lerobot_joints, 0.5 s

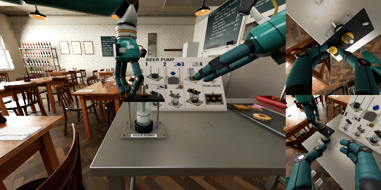R joints 58 83 -45 133 -113 42 -59, 461 -152 1057, 59 54 -60, 68 -73 0, 33, tips 0 -26 145, 12 24 146, -12 25 147. L joints 97 33 -71 70 -87 93 -77, 534 45 1001, -1 0 -100, -70 -72 1, 26, tips 0 22 145, 12 -21 146, -12 -21 146. Torso joints 483. Base. Head 0 17. Camera 202 0 1085, 96 0 -29, 0 -100 0
{"right_j1.pos": 58.3, "right_j2.pos": 83.4, "right_j3.pos": -45.1, "right_j4.pos": 132.9, "right_j5.pos": -112.6, "right_j6.pos": 42.3, "right_j7.pos": -58.5, "right_grip.pos": 26, "right_thumb_x.pos": 0.0, "right_thumb_y.pos": -25.7, "right_thumb_z.pos": 145.2, "right_index_x.pos": 11.5, "right_index_y.pos": 24.4, "right_index_z.pos": 146.2, "right_middle_x.pos": -11.5, "right_middle_y.pos": 24.8, "right_middle_z.pos": 146.7, "left_j1.pos": 96.9, "left_j2.pos": 32.7, "left_j3.pos": -70.9, "left_j4.pos": 69.6, "left_j5.pos": -87.4, "left_j6.pos": 93.4, "left_j7.pos": -77.2, "left_grip.pos": 21, "left_thumb_x.pos": 0.0, "left_thumb_y.pos": 22.0, "left_thumb_z.pos": 145.2, "left_index_x.pos": 11.5, "left_index_y.pos": -21.1, "left_index_z.pos": 145.9, "left_middle_x.pos": -11.5, "left_middle_y.pos": -21.0, "left_middle_z.pos": 146.2, "t1.pos": 483.4, "forward.pos": 0.0, "left.pos": 0.0, "turn_left.pos": 0.0, "pan.pos": -0.1, "tilt.pos": 17.2}

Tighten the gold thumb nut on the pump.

{"right_j1.pos": 58.3, "right_j2.pos": 83.4, "right_j3.pos": -45.1, "right_j4.pos": 132.9, "right_j5.pos": -112.6, "right_j6.pos": 42.2, "right_j7.pos": -58.5, "right_grip.pos": 26, "right_thumb_x.pos": 0.0, "right_thumb_y.pos": -25.7, "right_thumb_z.pos": 145.2, "right_index_x.pos": 11.5, "right_index_y.pos": 24.4, "right_index_z.pos": 146.2, "right_middle_x.pos": -11.5, "right_middle_y.pos": 24.8, "right_middle_z.pos": 146.7, "left_j1.pos": 97.5, "left_j2.pos": 32.7, "left_j3.pos": -71.8, "left_j4.pos": 69.2, "left_j5.pos": -86.7, "left_j6.pos": 92.9, "left_j7.pos": -9.2, "left_grip.pos": 21, "left_thumb_x.pos": 0.0, "left_thumb_y.pos": 21.5, "left_thumb_z.pos": 145.2, "left_index_x.pos": 11.5, "left_index_y.pos": -21.1, "left_index_z.pos": 146.9, "left_middle_x.pos": -11.5, "left_middle_y.pos": -21.2, "left_middle_z.pos": 146.2, "t1.pos": 483.4, "forward.pos": 0.0, "left.pos": 0.0, "turn_left.pos": 0.0, "pan.pos": -0.1, "tilt.pos": 17.2}
